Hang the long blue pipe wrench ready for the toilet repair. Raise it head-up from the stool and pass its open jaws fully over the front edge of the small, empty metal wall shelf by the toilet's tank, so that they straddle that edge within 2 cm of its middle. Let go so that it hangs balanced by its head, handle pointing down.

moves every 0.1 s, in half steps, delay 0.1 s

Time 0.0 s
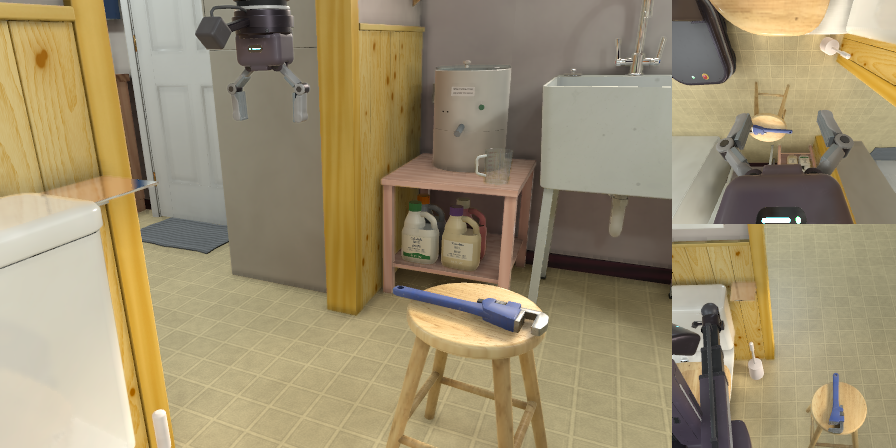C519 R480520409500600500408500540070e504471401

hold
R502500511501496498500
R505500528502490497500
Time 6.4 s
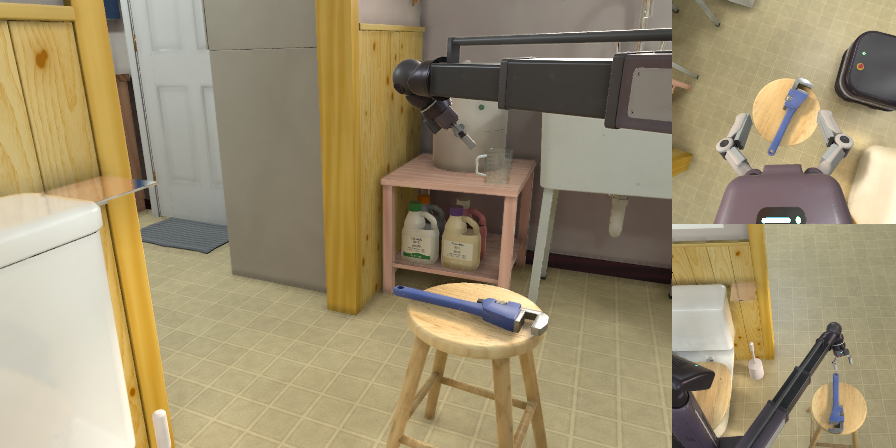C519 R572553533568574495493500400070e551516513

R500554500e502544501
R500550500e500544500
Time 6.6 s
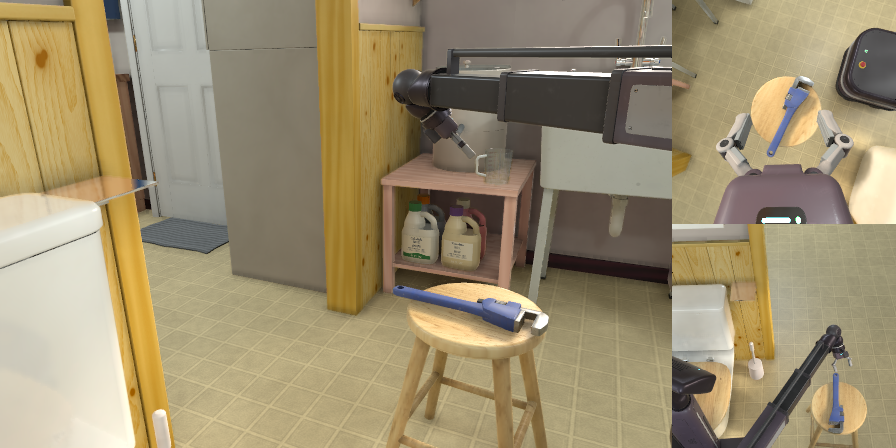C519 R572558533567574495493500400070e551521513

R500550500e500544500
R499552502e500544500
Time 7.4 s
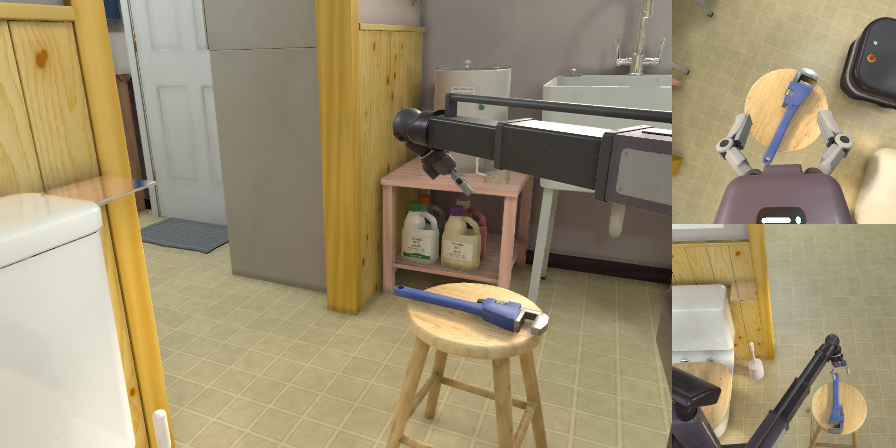C519 R572578533567574495492500400070e551541513

R500552500e500544500
R500552500e500544500
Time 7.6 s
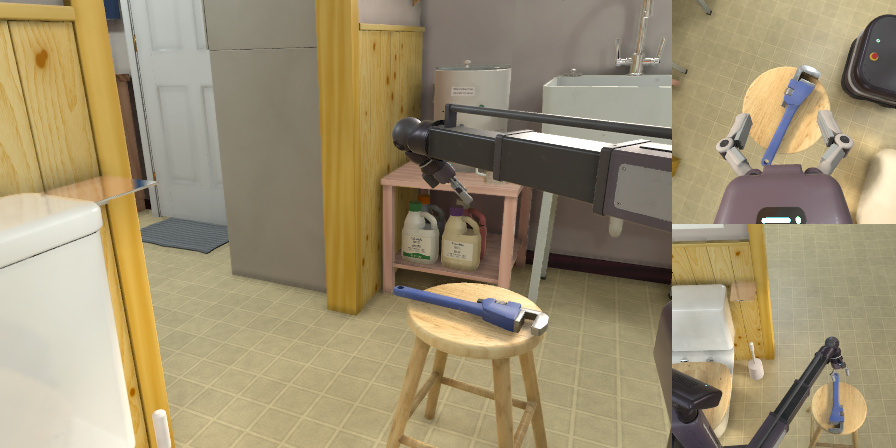C519 R572583533567574495492500400070e551546513

R500552500e502544501
R500552500e500544500
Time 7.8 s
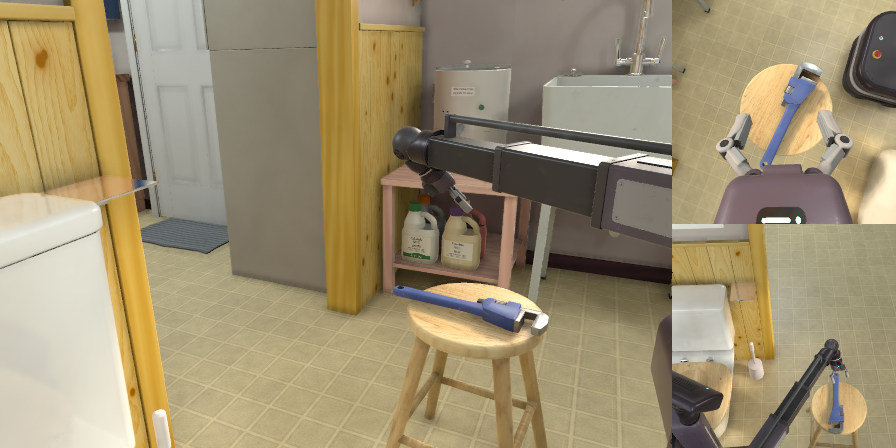C519 R572588533567574495493500400070e551551513

R500552500e502544501
R500552500e502544501
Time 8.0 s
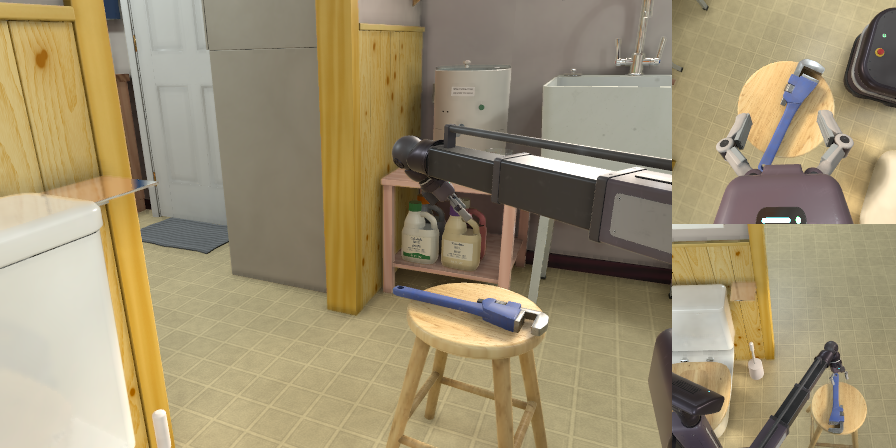C519 R572593533567574495493500400070e551556513

R500550500e500544500
R500544500e497542501
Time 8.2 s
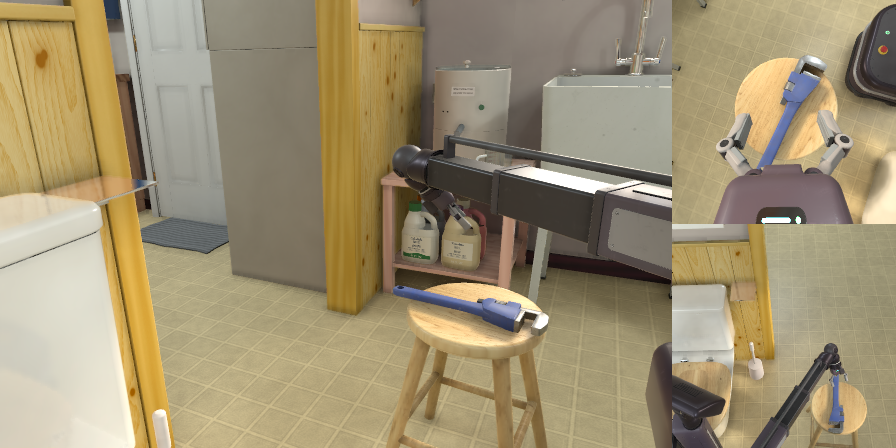C519 R572598533567574495492500400070e551561513

R500538500e496542502
R500530500e497532501
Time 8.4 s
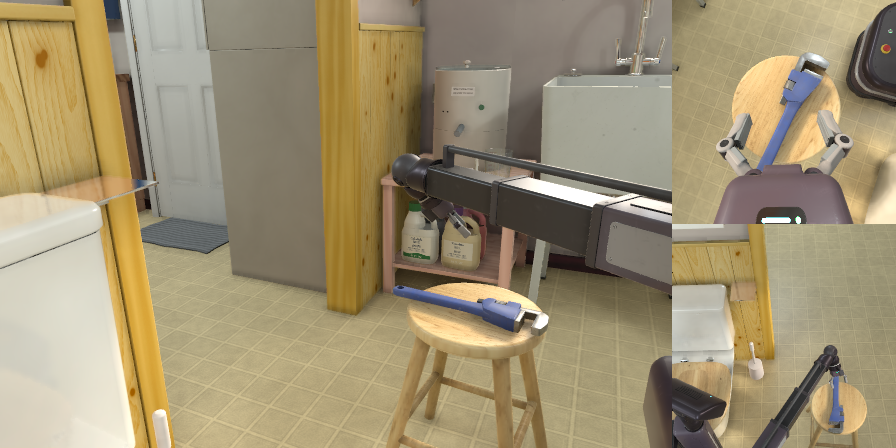C519 R572603533568573495492500400070e551566513

R500520500e500520500
R500510500e500510500
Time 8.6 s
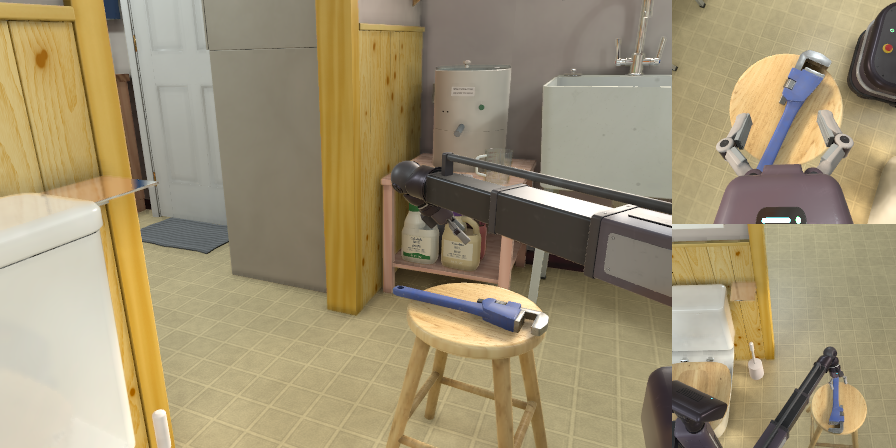C519 R572606533569572495492500400070e551570513

hold
hold
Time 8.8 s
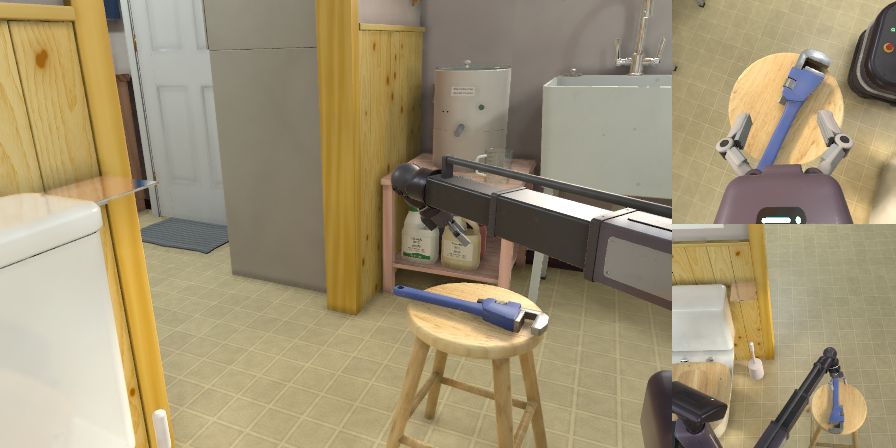C519 R572607533569572495492500400070e551571513

R500500500
R500506500
R500518500e500518500
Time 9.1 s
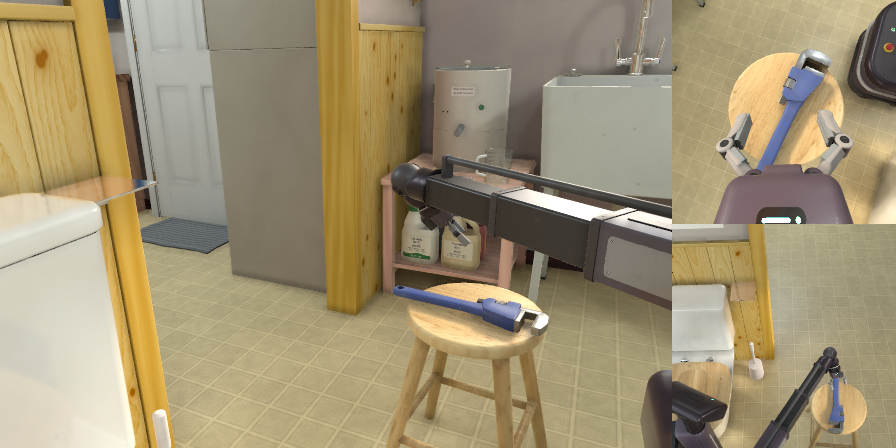C519 R572607533569572495493500400070e551571513

R500532500e500532500
R500544500e502540501
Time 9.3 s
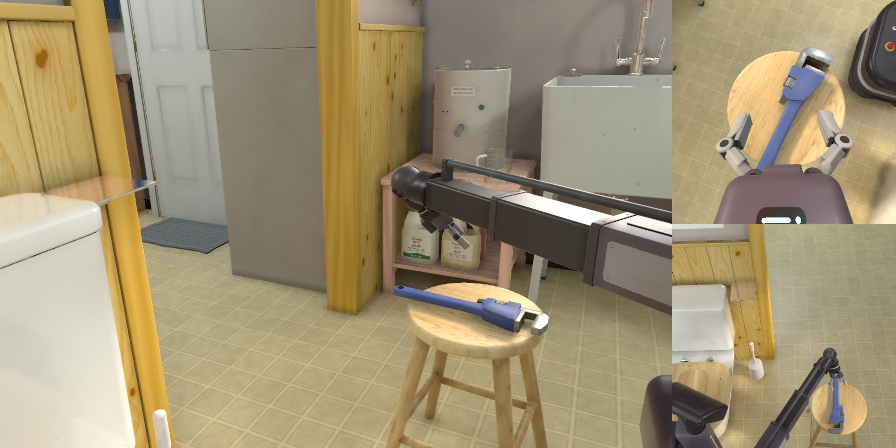C519 R572609533569572495493500400070e551573513

R500554500e504544501
R500558500e506544499
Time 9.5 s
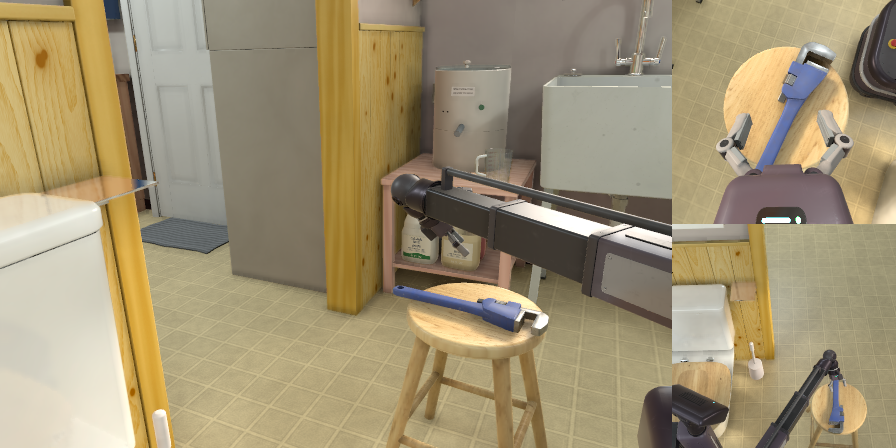C519 R572614533568573495493500400070e551577513

R500554500e503544499
R500552500e502544501
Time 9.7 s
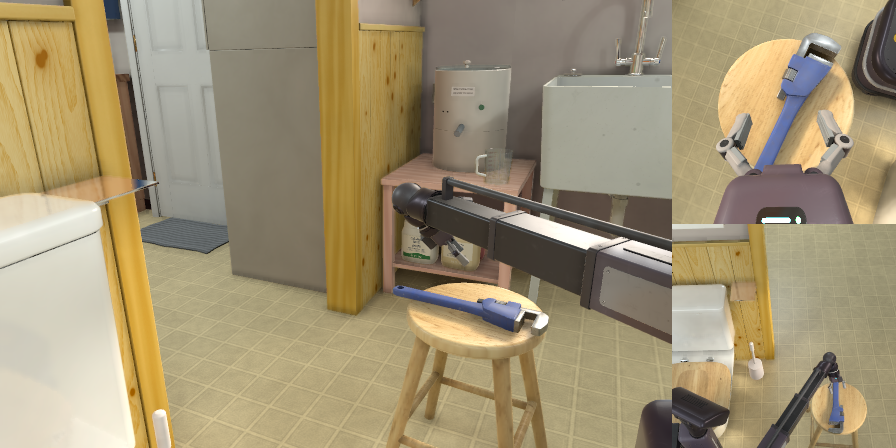C519 R572620533567574495493500400070e551583513

R500552500e502544501
R500552500e502544501
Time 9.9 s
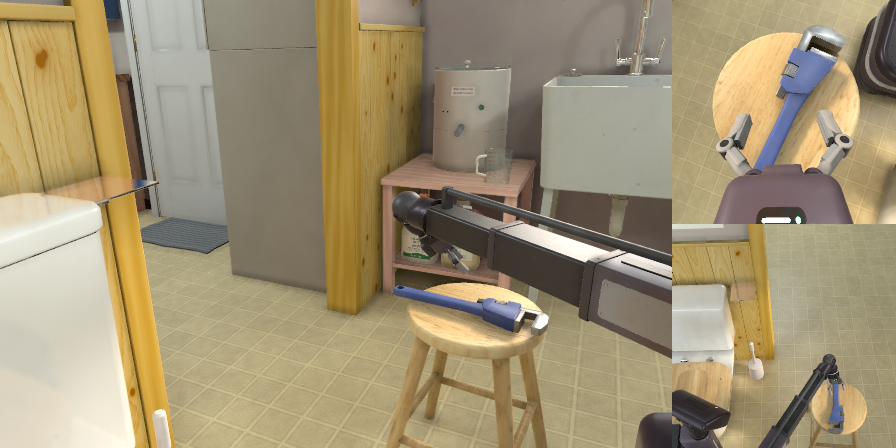C519 R572625533567574495492500400070e551588513

R500550500e502542501
R500552500e502544501
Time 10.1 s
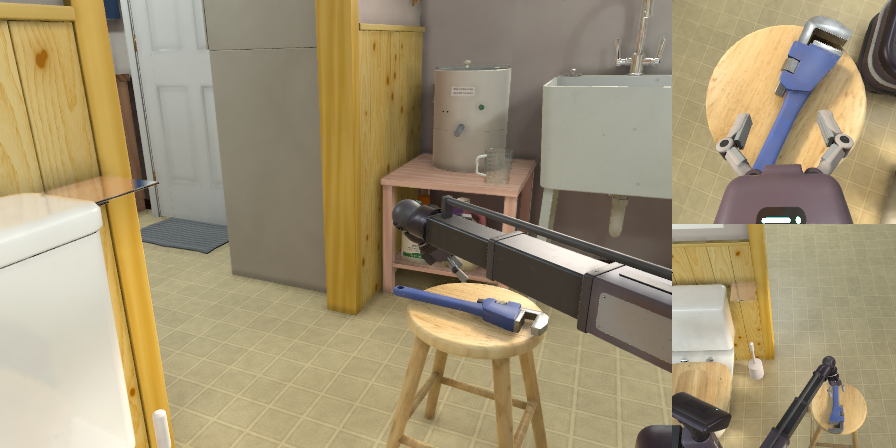C519 R572630533567574495492500400070e551593513

R500552500e502542501
R500546500e499544502
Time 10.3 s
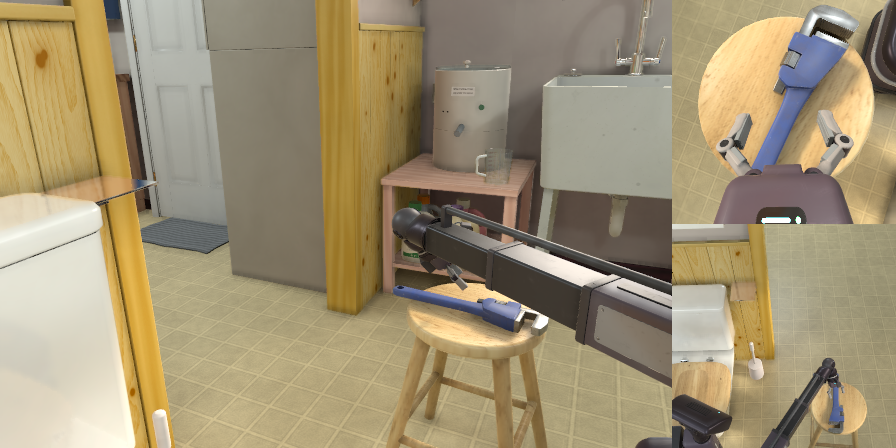C519 R572635533567574495492500400070e551598513

R500534500e496540502
R500518500e497522501
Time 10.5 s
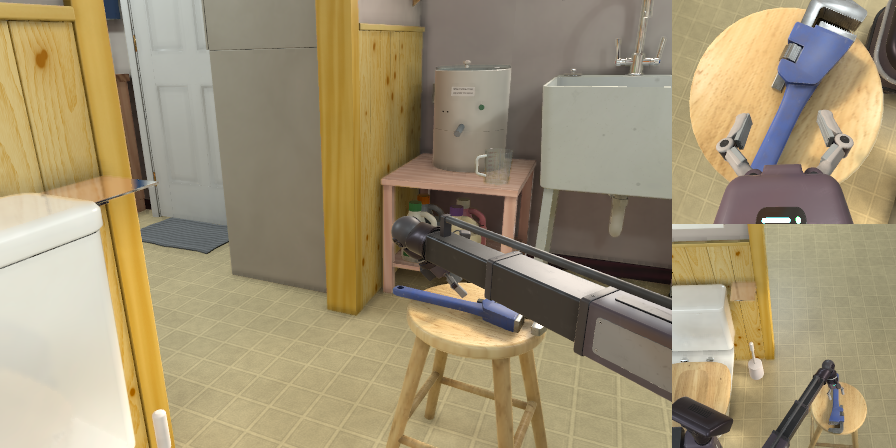C519 R572639533568573495492500400070e551603513

hold
hold
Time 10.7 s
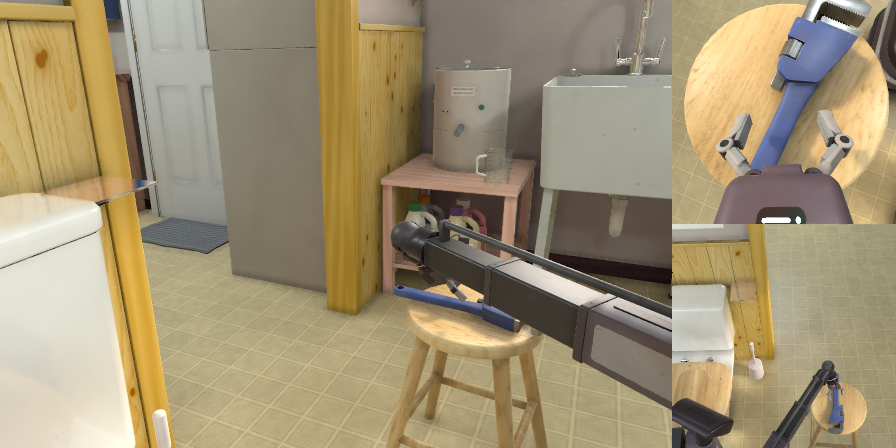C519 R572641533569572495492500400070e551606513

hold
hold
R500506500502506504500
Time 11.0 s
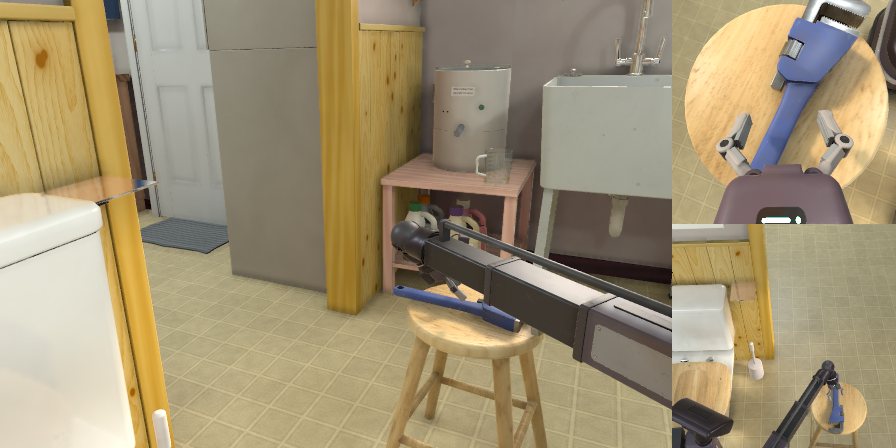C519 R572641533569572495492500400070e551605513

R503512499505514511500
R504516498505520513500
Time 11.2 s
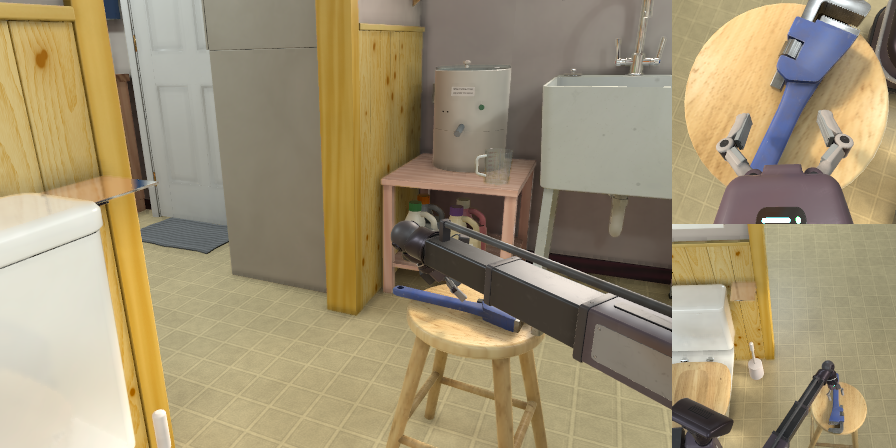C519 R572641533568573494491500400070e551605513

R504518498506524516500
R504518498505526518500
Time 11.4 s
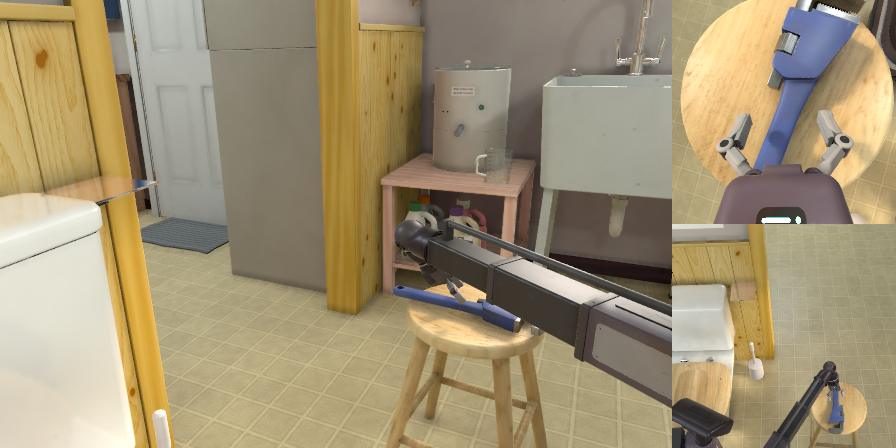C519 R572643532564577491484502401070e553605514

R504518498505528518500
R505516496506528516500
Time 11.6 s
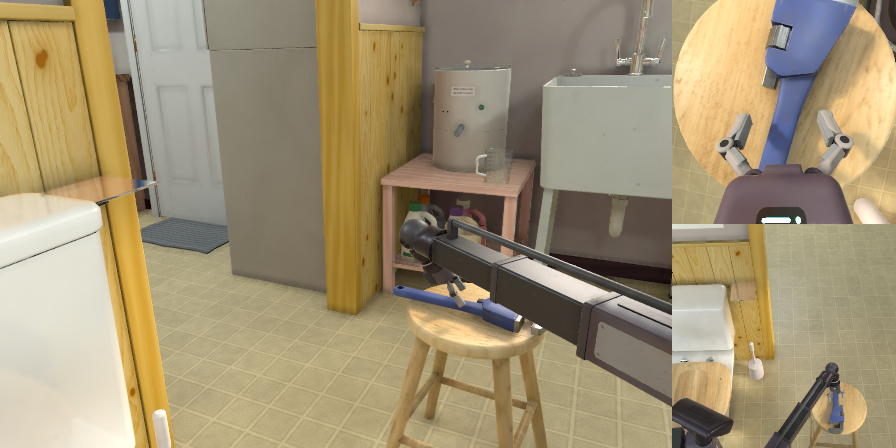C519 R573645532557581486474502404070e556605516

R505514496504526515500
R502512497503524514500
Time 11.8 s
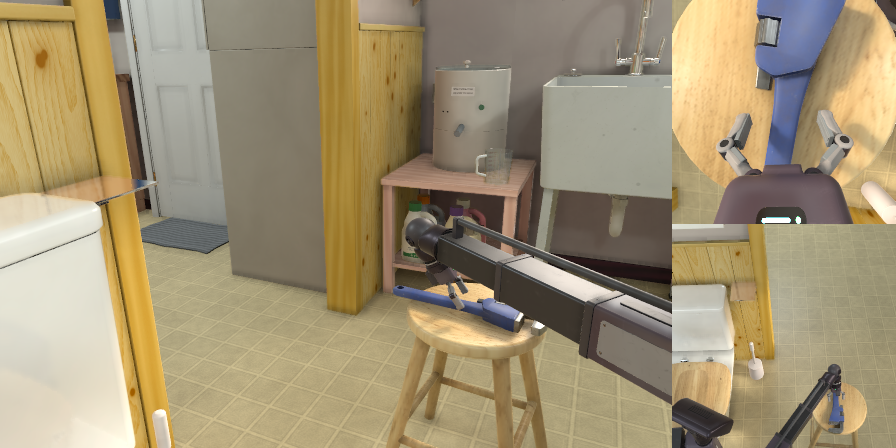C519 R573647532551584483463503407070e560605517

R501508498502520511500
R503506499502514508500
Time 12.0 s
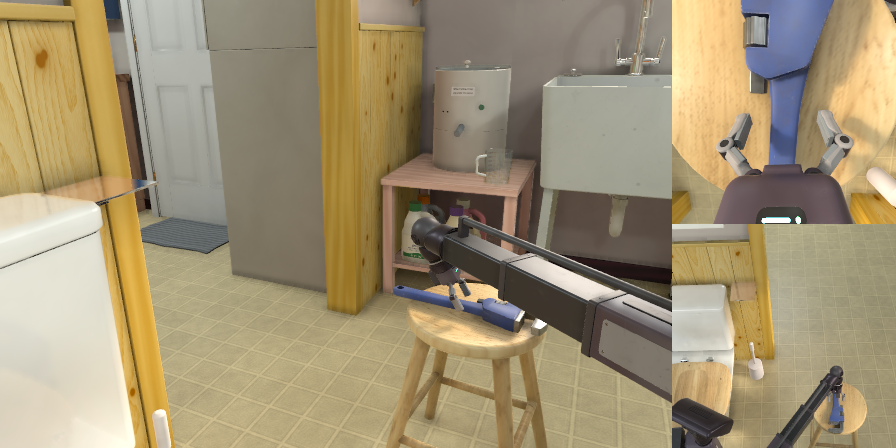C519 R573648531544587479455502411070e562605518

R503504499501510506500
hold
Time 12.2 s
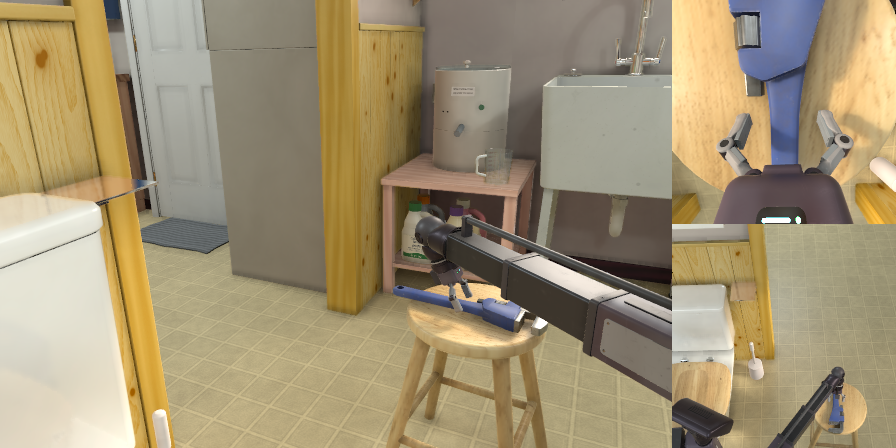C519 R574649531540589477450501414070e564605519

hold
hold
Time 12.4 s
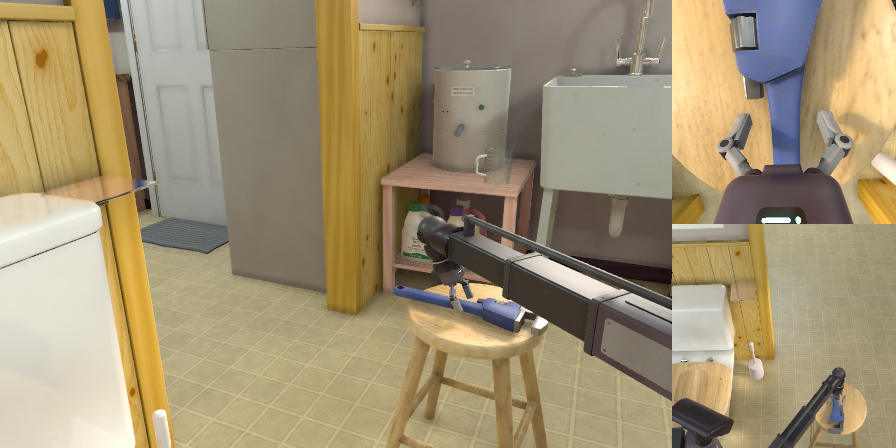C519 R574649531539589476448500415070e565605519

R500500500500500500460
R500500500500500500460
R500500500500500500460
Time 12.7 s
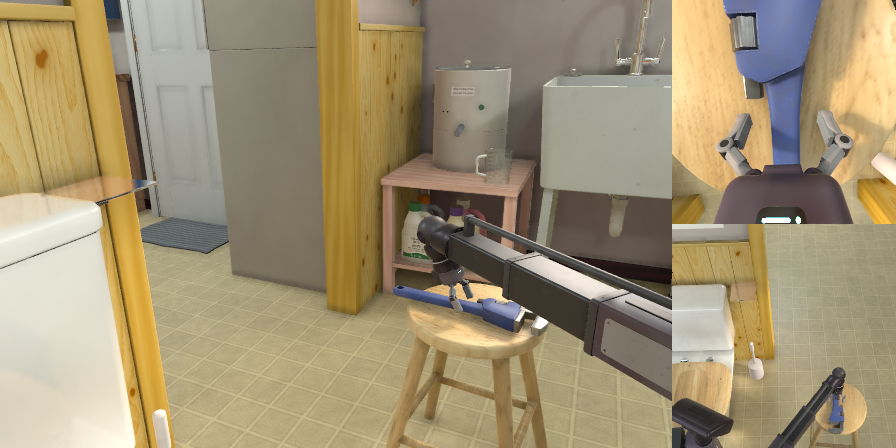C519 R574649531539589476448500415070e565605519

R500500500500500500460
R500500500500500500460
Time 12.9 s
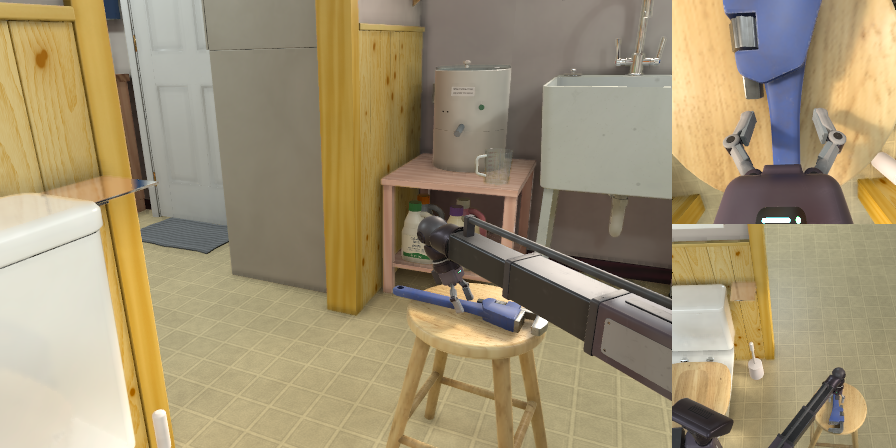C519 R574649531539589476448500415057e565605519

R500500500500500500460
R500500500500500500466
